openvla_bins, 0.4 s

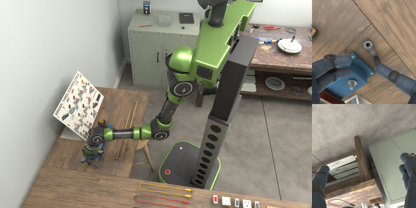R 367 -261 1976, 4 29 96, -92 -37 15, 126, tips 0 -75 146, 12 74 147, -12 74 147. L -383 340 1449, -2 61 80, -84 43 -34, 40, tips 0 29 129, 12 -28 130, -12 -28 131. Base. Camera 2175, -1 -65 -76

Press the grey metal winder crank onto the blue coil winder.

128 128 128 128 128 128 255 128 128 128 128 128 128 128 128 128 129 144 136 131 135 117 81 128 128 128 128 128 128 128 128 128 128 128 128
